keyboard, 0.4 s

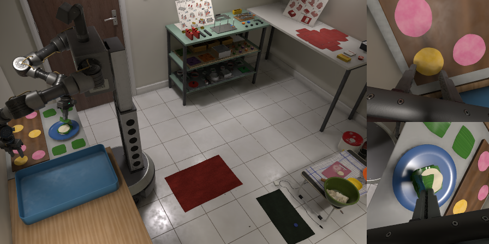R -777 1290 1453, -15 91 -39, -32 -42 -85, 3. L -972 1310 1141, 0 100 0, 100 0 -7, 47. Base. Camera 1376, 0 67 74, 100 -1 0

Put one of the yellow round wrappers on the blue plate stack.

R> a15 f34 s38 i1 L> d2 f21 w1
